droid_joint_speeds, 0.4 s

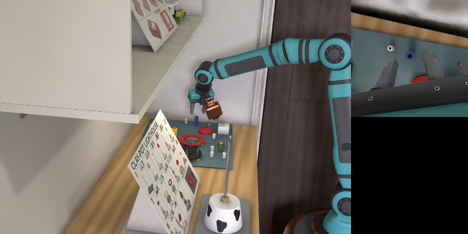R joints -4 9 103 -18 53 -127, 791 -5 839, 28 -23 -93, -64 -76 0, 48. Camera -151 1630 1557, 51 -78 -37, -83 -56 3

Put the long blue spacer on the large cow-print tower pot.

[-0.01, 0.03, 0.07, -0.03, -0.09, 0.05, 0.72]
